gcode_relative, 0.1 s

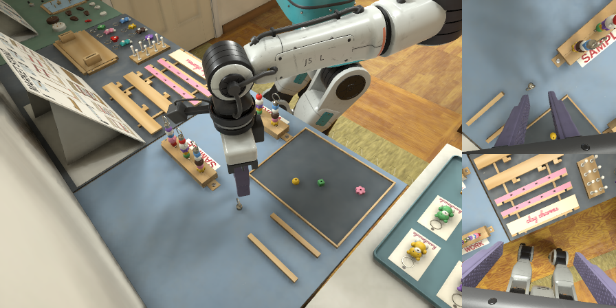R 367 69 262, 0 0 -100, 0 -100 0, 128. L 383 576 74, -1 0 -100, -2 -100 0, 34. Base. Camera 423 913 565, -5 -64 -77, -98 18 -8

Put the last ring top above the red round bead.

T2 G91 G1 X2.7 Y4.2 Z-2.7 A0.1 B0.0 C4.1 S34.5
